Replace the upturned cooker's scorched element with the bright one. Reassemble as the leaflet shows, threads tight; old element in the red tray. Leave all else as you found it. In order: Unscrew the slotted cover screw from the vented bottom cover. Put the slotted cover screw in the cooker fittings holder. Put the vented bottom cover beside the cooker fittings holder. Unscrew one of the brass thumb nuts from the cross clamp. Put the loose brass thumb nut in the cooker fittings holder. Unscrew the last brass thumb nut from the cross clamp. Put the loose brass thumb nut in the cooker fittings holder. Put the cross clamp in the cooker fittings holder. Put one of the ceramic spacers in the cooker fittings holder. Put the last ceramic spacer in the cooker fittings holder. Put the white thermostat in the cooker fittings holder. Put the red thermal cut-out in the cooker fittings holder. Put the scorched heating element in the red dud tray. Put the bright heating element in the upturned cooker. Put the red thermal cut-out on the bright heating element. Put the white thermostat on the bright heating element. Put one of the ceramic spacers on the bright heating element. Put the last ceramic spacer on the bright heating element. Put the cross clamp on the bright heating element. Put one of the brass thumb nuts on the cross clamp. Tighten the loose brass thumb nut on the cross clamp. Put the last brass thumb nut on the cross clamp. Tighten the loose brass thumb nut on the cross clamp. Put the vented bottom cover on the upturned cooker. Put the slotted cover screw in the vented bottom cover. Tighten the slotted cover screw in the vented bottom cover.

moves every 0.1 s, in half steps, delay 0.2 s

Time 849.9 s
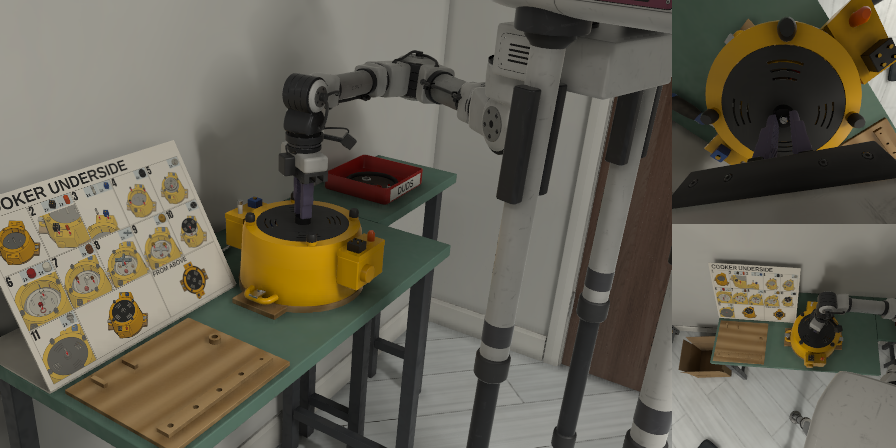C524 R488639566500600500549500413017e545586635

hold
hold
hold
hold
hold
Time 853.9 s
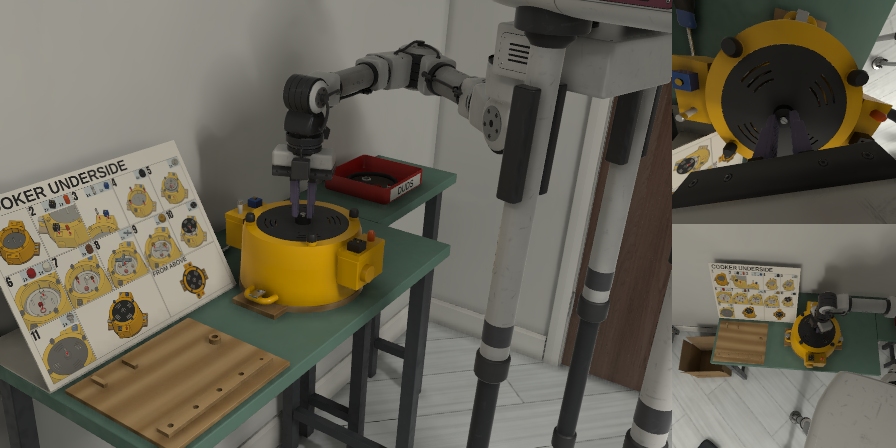C524 R488639566500600500599500487017e545580636

R500500500500378500500e496514497
R500500500500376500500
R500500500500376500500
R500500500500376500500
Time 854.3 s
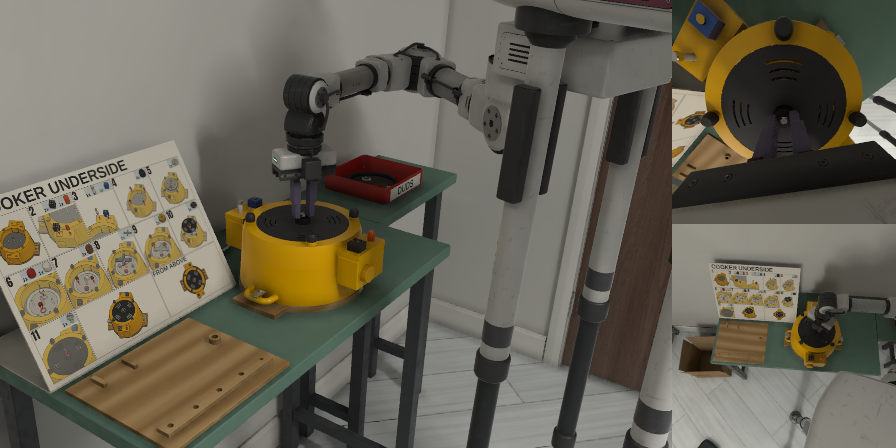C524 R488639566500600500586500552017e545581636

R500500500500376500500
R500500500500378500500
R500500500500378500500
R500500500500376500500
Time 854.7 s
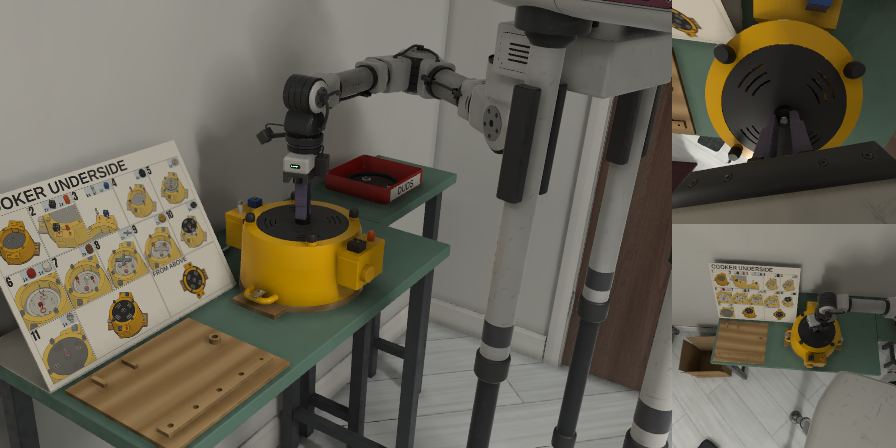C524 R488639566500600500502500600017e545582636

R500500500500376500500e501514502
R500500500500376500500
R500500500500376500500
R500500500499376498500
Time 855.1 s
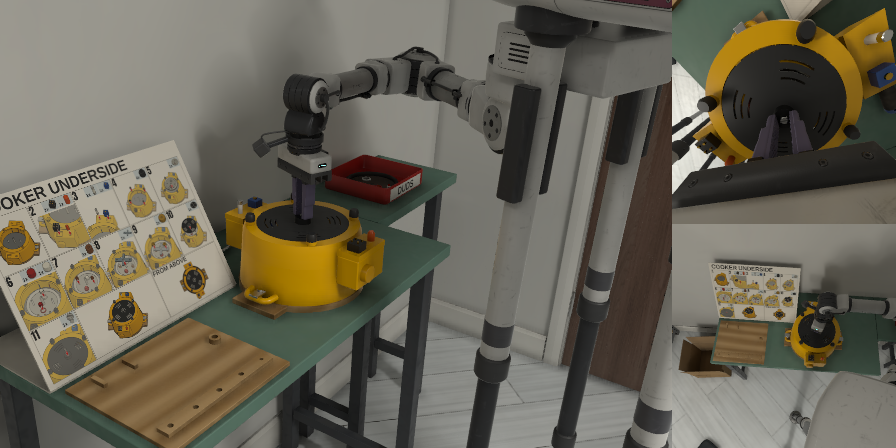C524 R488639566500600500423499564017e545584636

R500500500499378498500
R500500500498378501500
R500500500498376501500
R500500500500376500500
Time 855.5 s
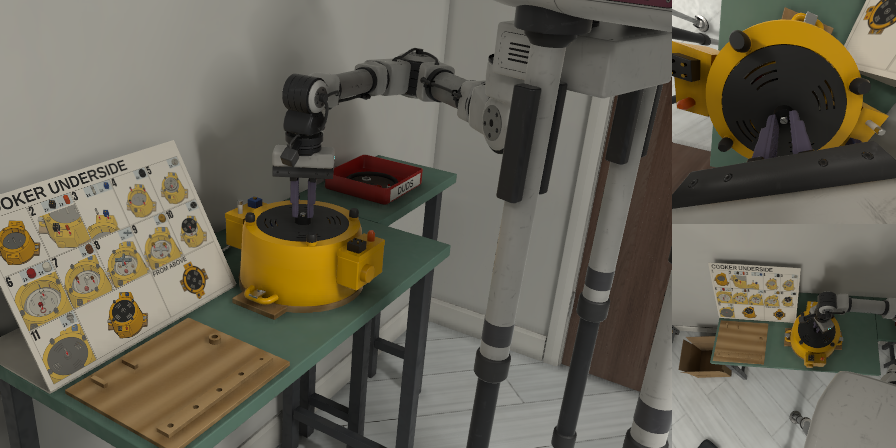C524 R488639566500600500402500481017e545584636

R500500500500376500500
R500500500500376500500e497506499
R500498500500378500500
R500498500500378500500
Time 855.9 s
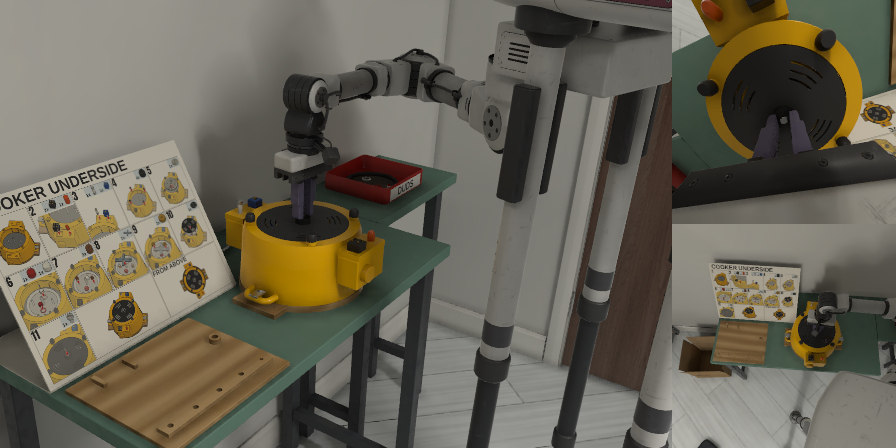C524 R488639566500600500444500417017e545585636

R500498500500376500500
R500500500500384500483
R500500500500426500500
R500500500500472500500
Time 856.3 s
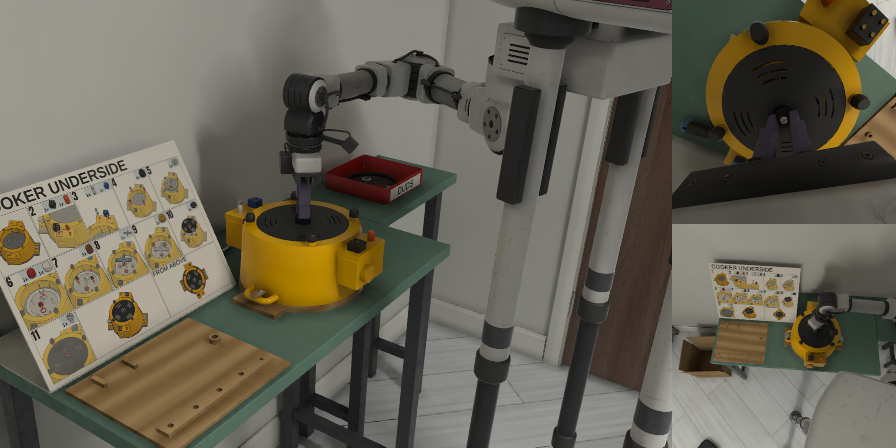C524 R488639566500600500529500404017e545585636

hold
hold
R500500500500500500500
hold
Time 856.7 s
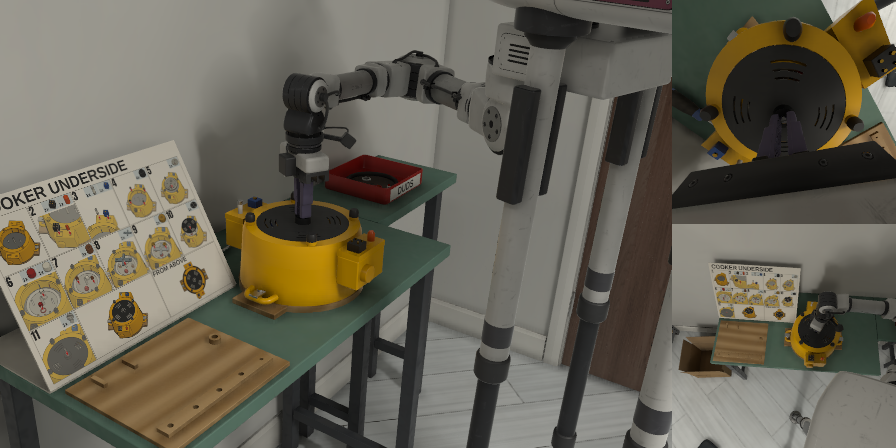C524 R488639566500600500549500413009e545585636

hold
R500500500500550500500e500504500
R500502500500600500500
R500500500500622500500
R500500500500622500500e498498501
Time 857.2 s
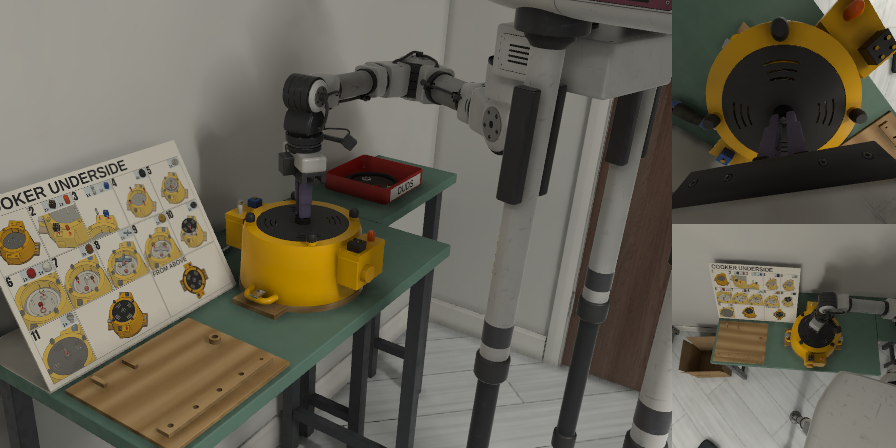C524 R488639566500600500517500401009e545586636

R500500500500622500500
R500500500500624500500e501500502
R500502500500624500500
R500502500500624500500
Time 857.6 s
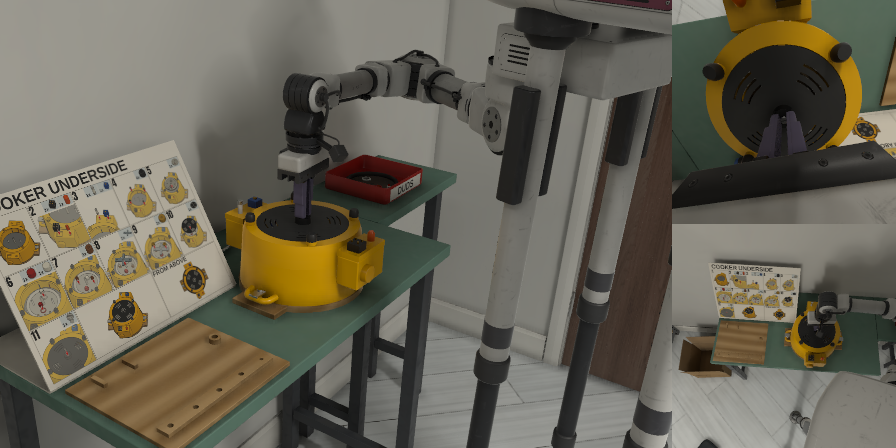C524 R488639566500600500434500425009e545585636

R500502500500624500500e500500500
R500502500500622500500
R500502500500622500500
R500502500500624500500e500498500
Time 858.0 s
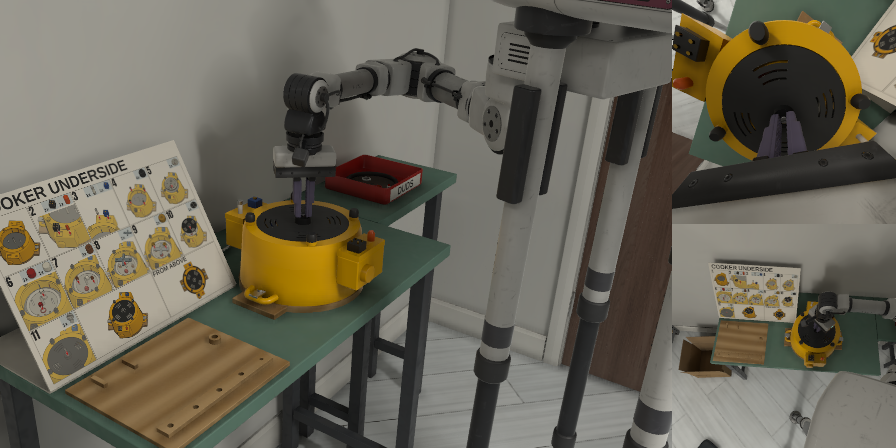C524 R488639566499600500400499504009e545584636

R500502500500624500500
R500502500500624500500
R500502500499624498500e500496500
R500502500499624498500
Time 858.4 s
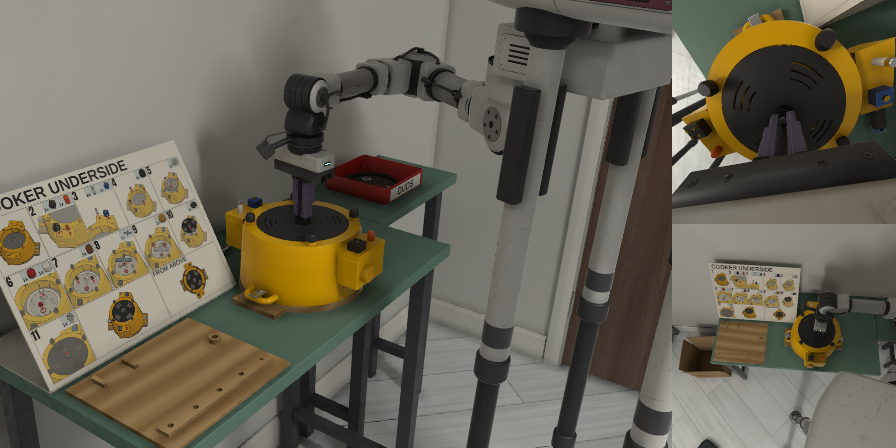C524 R488639566499600500440500580009e545583636

R500502500500624500500e500500500
R500500500502622499500
R500500500502622499500
R500502500500624500500e500496500
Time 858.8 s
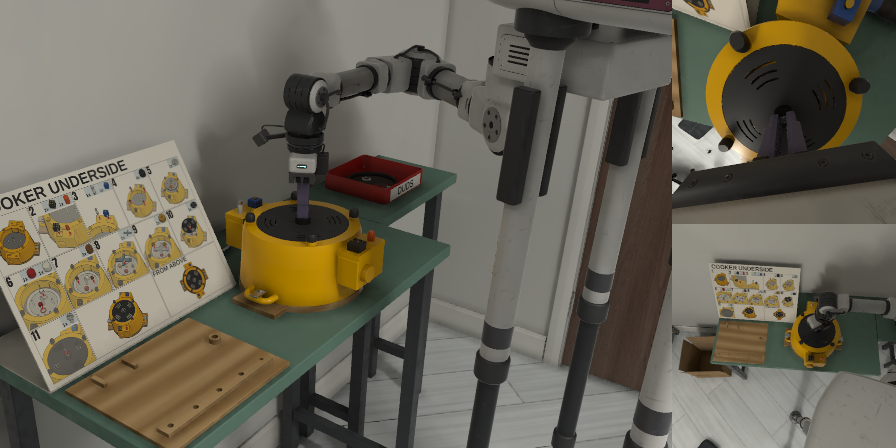C524 R488639566500600500525500597009e545582636

R500502500500624500500
R500502500500624500500
R500502500500624500500e500500500
R500500500500616500510
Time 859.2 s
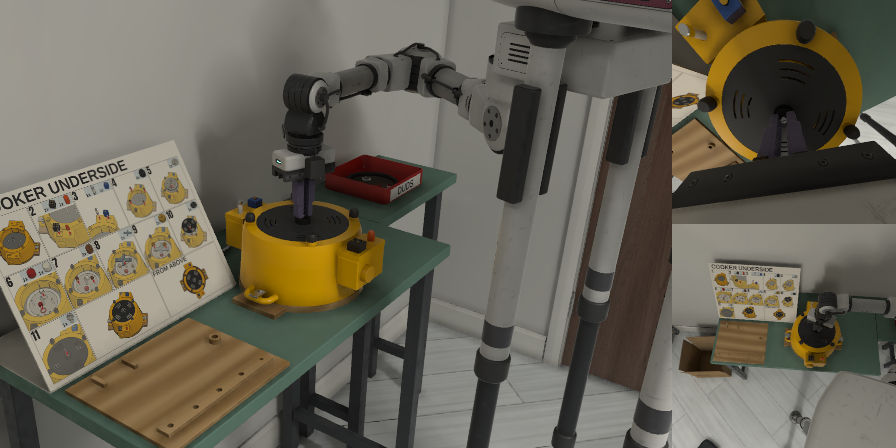C524 R488639566500600500586500551009e545581636

R500500500500574500508
hold
R500500500500504500500
hold
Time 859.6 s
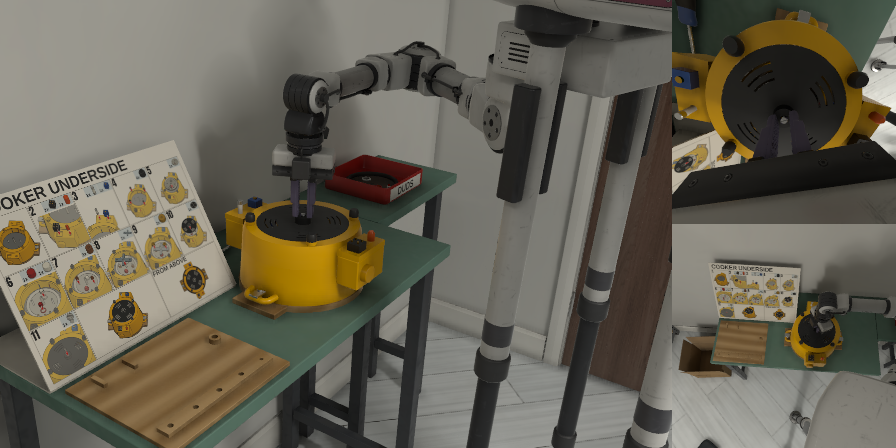C524 R488639566500600500599500487017e545580636

hold
R500500500500450500500
R500500500500400500500
R500500500500378500500
R500500500500378500500
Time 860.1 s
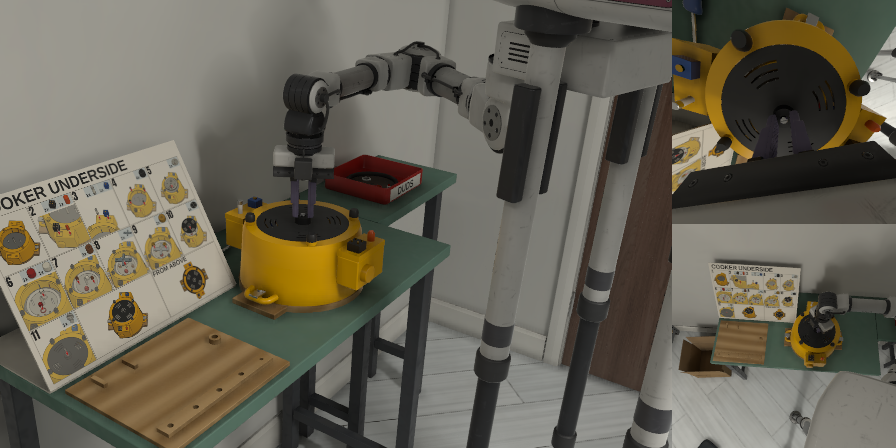C524 R488639566500600500598500521017e545581636

R500500500500376500500e496514497
R499500498500376500500
R500500500500376500500
R500500500500378500500
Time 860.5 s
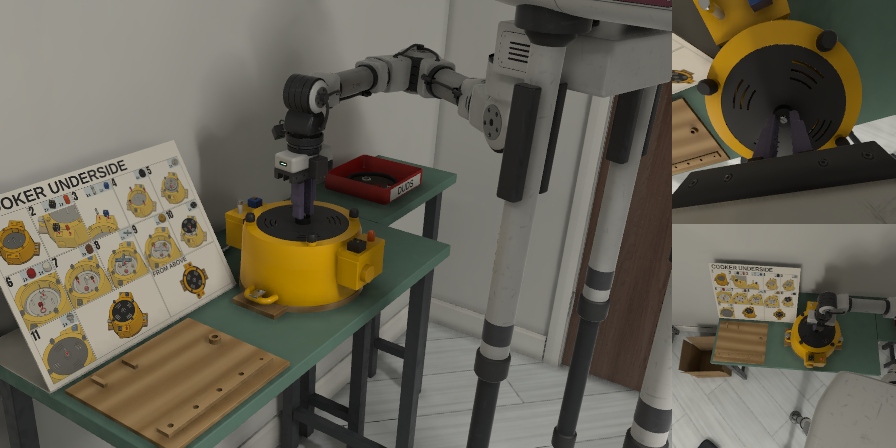C524 R488639566500600500545500589017e545583636

R500500500500378500500
R500500500500376500500
R500500500500376500500
R500500500500376500500e500512500
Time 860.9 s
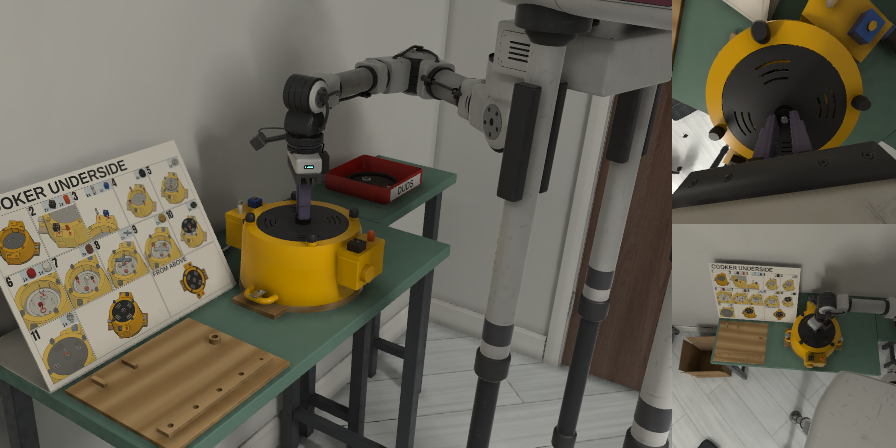C524 R488639566500600500459499591017e545583636

R500500500497376499500
R500500500499376498500
R500498500500378500500
R500500500500378500500
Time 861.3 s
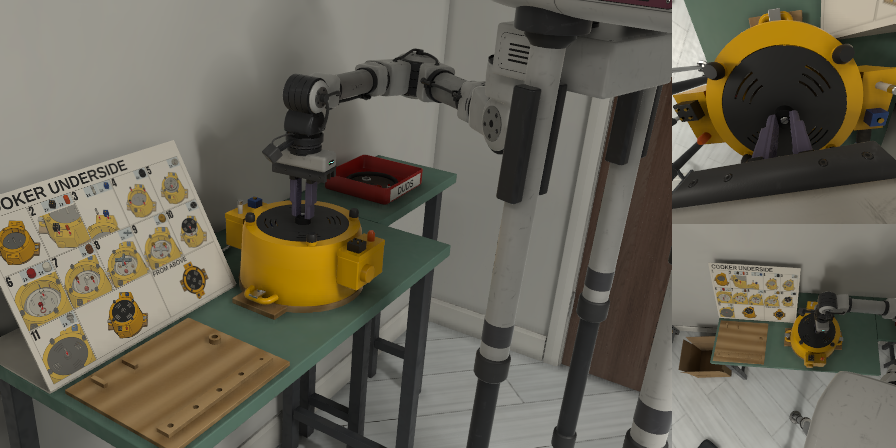C524 R488639566500600500403500525017e545584636

R500500500498376501500
R500500500500376500500
R500500500500376500500
R500500500500376500500
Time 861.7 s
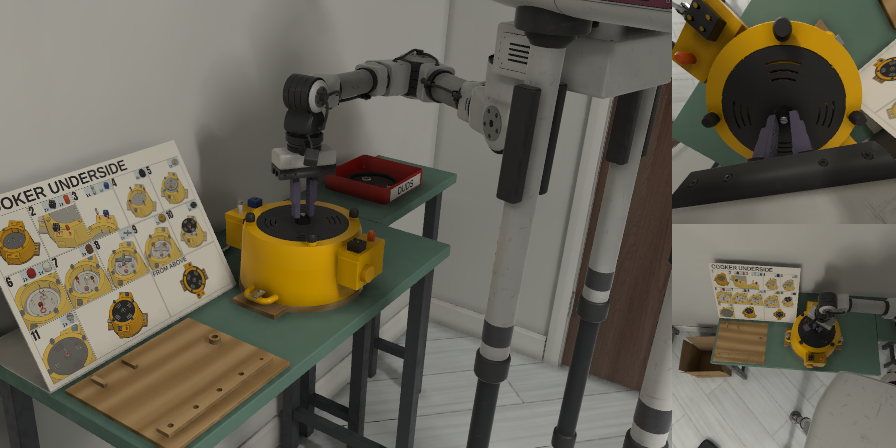C524 R488639566500600500420500440017e545585636

R500500500500378500500
R500500500500378500500e501512502
R500500500500376500500
R500500500500384500483
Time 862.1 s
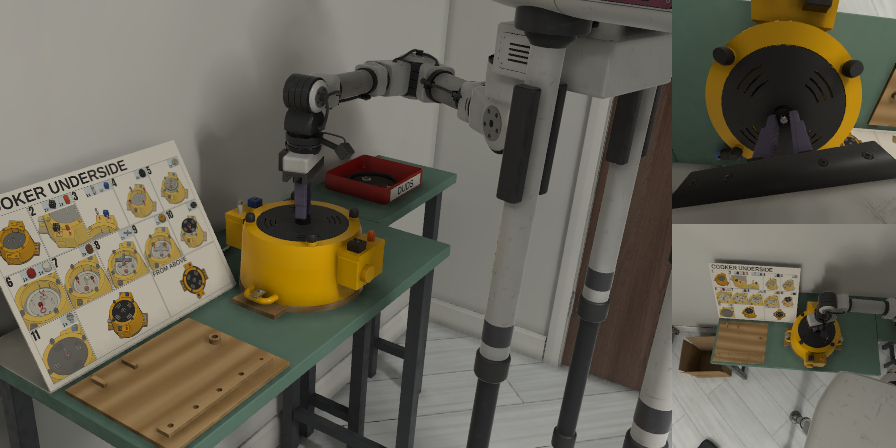C524 R488639566500600500496500400017e545586636

R500500500500426500500
R500500500500472500500
hold
hold
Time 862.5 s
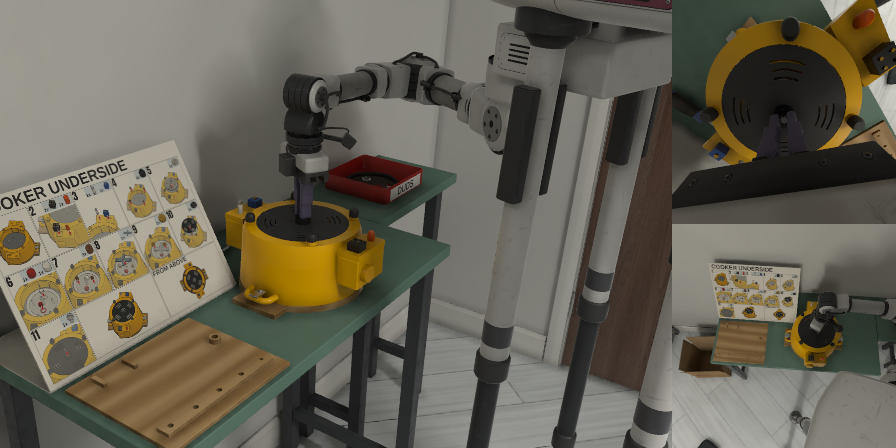C524 R488639566500600500549500413009e545586636

hold
R500500500500550500500
R500500500500598500500
R500500500500620500500e499498498
R500500500500622500500
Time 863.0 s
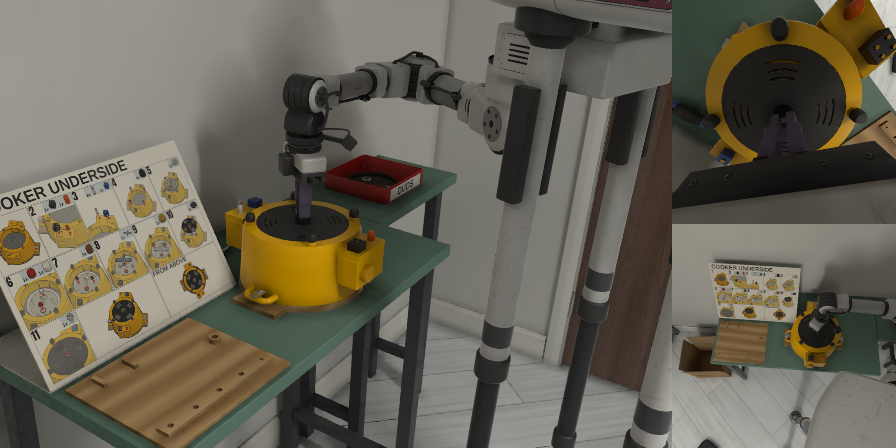C524 R488639566500600500517500402009e545585636

R500500500500624500500
R500500500500624500500e500498500
R500500500500624500500
R500500500500624500500
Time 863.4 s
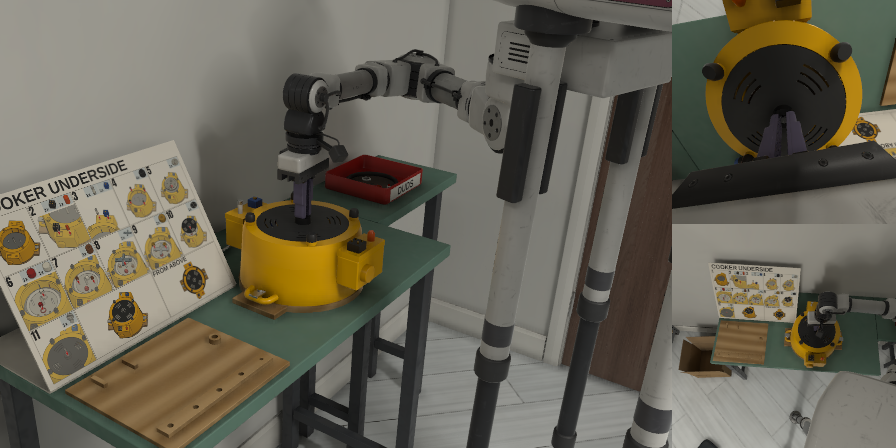C524 R488639566500600500434500424009e545585636

R500500500500624500500e500500500
R500500500500624500500
R500500500500624500500
R500500500500622500500e500496500
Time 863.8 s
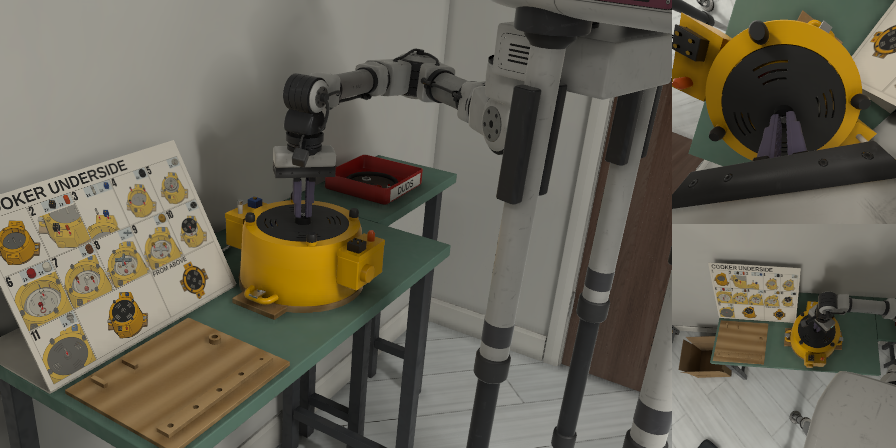C524 R488639566500600500400500504009e545585636

R500500500500622500500
R500500500500624500500
R500500500500624500500e500494500
R500500500500624500500
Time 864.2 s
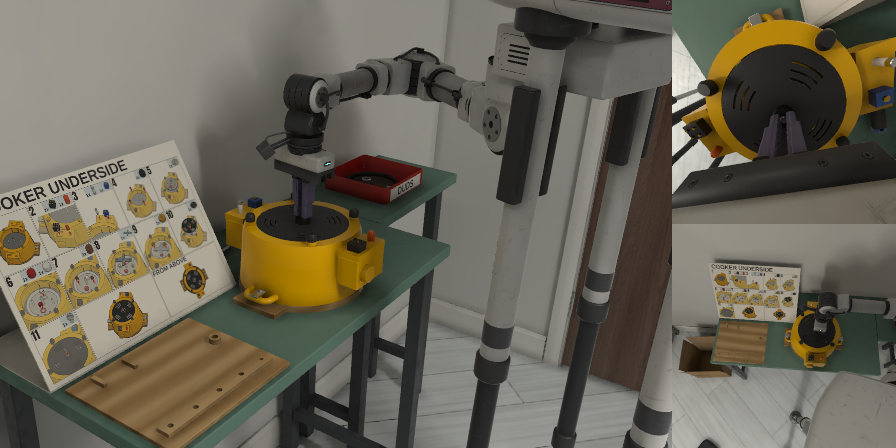C524 R488639566499600500432500573009e545584636

R500500500500624500500e500500500
R500500500500624500500
R500500500500624500500
R500500500500622500500e500496500
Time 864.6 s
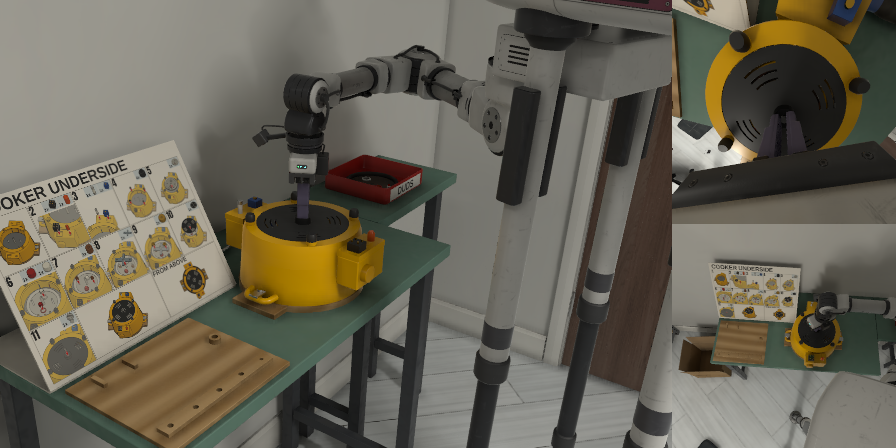C524 R488639566500600500514500599009e545583636

R500500500500624500500
R500500500500624500500
R500500500500626500500e496498497
R500500500499616498510
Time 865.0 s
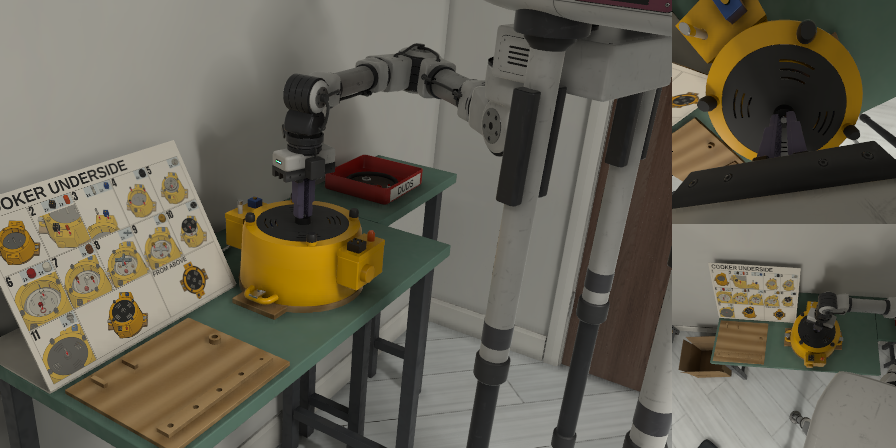C524 R488639566499600500591500542009e545581636

R500500500499576498508
hold
hold
hold
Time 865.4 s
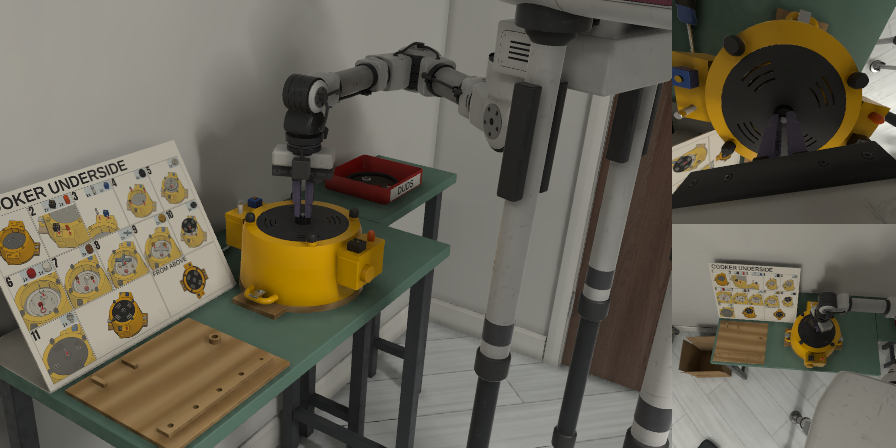C524 R488639566500600500599500487020e545581636

hold
hold
hold
R502470499
R503440498500496500540
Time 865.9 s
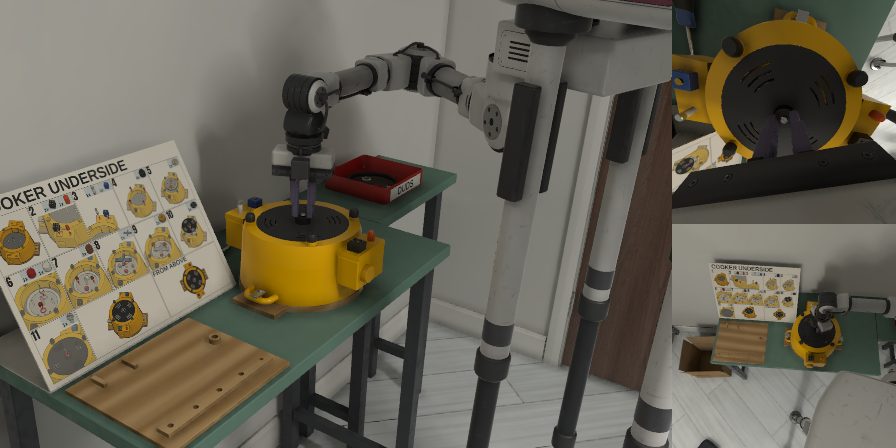C524 R488639566500600500599500487017e545581636

R514418497501486502540
R529410495500472500540
R552404494500452500540
R564406492500438500540e540440503
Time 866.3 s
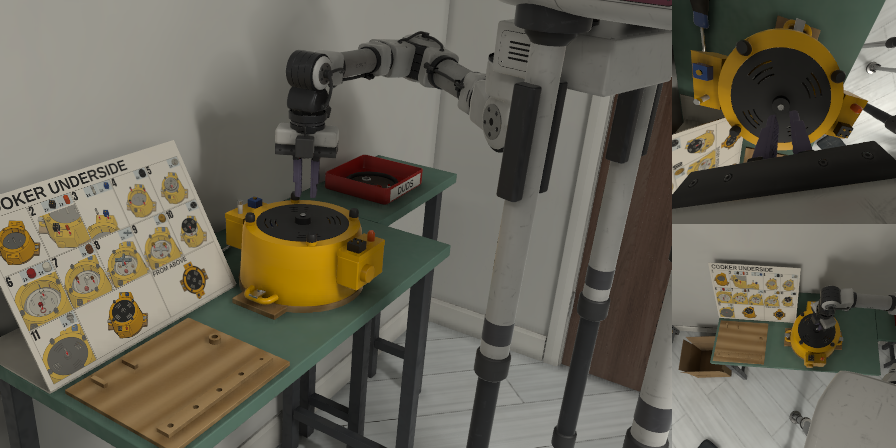C524 R491623565500600500600500497017e547573636

R560426492502442499531e535448501
R543450494501458497500
R521476497499478498500
R506494499499492498500
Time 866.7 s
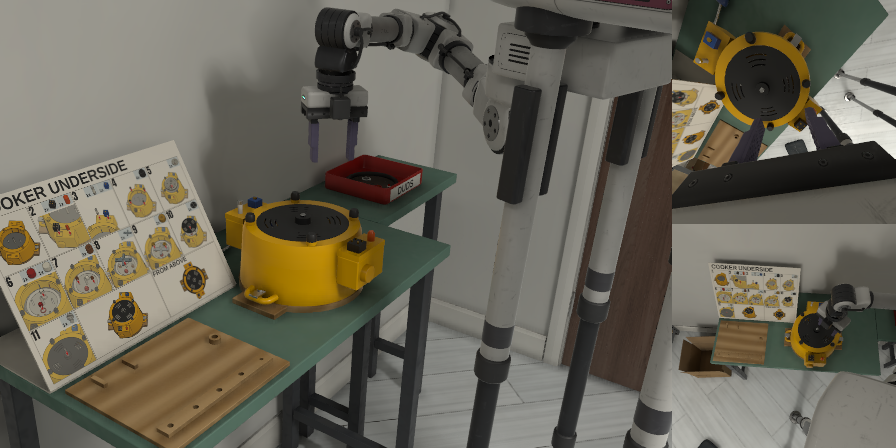C524 R503607564499600501594500535060e553564636

hold
R500500500
hold
hold
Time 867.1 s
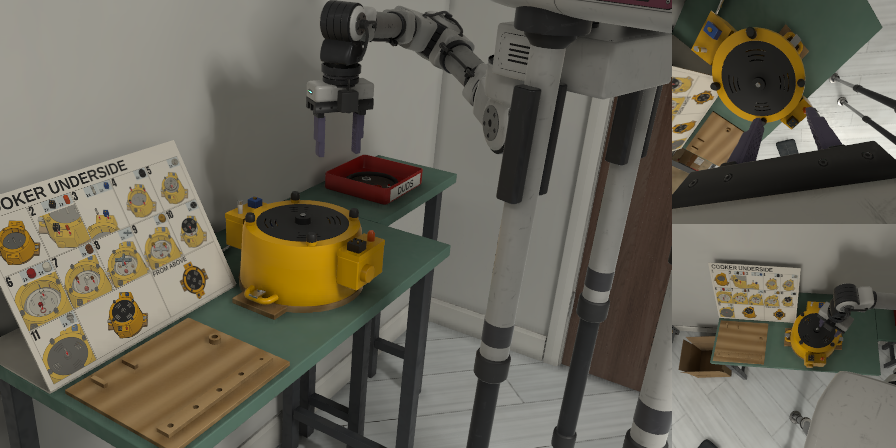C524 R503607564500600500592500538060e553564636

hold
hold
hold
hold
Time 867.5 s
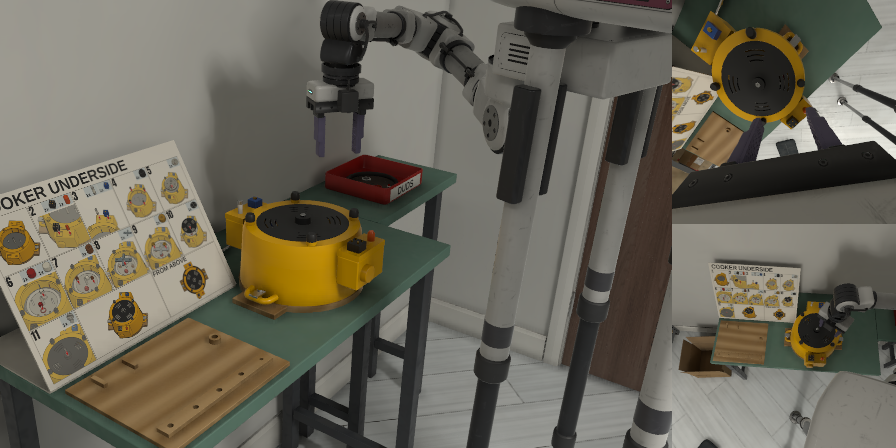C524 R503607564500600500592500538060e554564636

hold
hold
hold
hold
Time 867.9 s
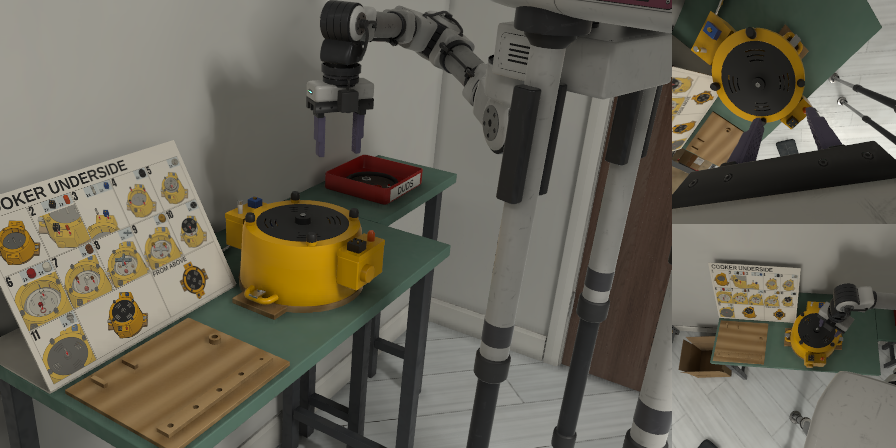C524 R503607564500600500592500538060e553564636

done
